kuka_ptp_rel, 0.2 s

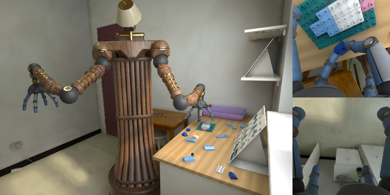R joints 17 64 76 123 -75 -115 -144, 230 -701 286, 0 0 -100, 98 17 0, 195, tips 0 -110 179, 109 0 179, 0 109 179, -109 0 179. L joints 6 53 114 133 -48 -100 20, 112 585 66, 0 0 -100, 96 -29 0, 25, tips 0 23 178, 116 0 177, 0 -22 179, -129 0 171. Torso joints 370. Base. Camera 1487 -11 566, -98 8 -20, 9 100 -4

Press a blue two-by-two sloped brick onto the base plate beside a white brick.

R: PTP_REL {A1 0.06, A2 0.10, A3 -0.17, A4 0.04, A5 -0.18, A6 -0.10, A7 -0.11}
L: PTP_REL {A1 -4.36, A2 -1.32, A3 0.07, A4 -0.10, A5 1.47, A6 -0.63, A7 -7.09}
L: GRIP(10.4)
SET_torso({t1 -1.5})
